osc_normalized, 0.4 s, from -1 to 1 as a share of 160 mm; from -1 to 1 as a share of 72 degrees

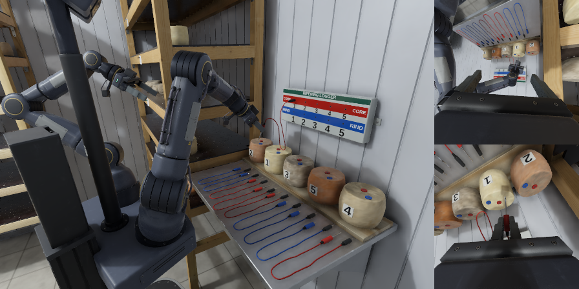R 602 -168 1111, 63 -30 -71, 59 78 20, 12. L 230 104 1292, 52 -63 -58, 77 64 0, 110. Base. Camera -213 -681 1404, 67 65 -36, 68 -73 -5

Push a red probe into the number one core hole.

[0.306, -0.258, -0.029, -0.171, -0.033, 0.055, 1.00, 0.006, -0.001, -0.001, 0.000, 0.000, 0.000, -1.00, 0.000, 0.000, 0.000]
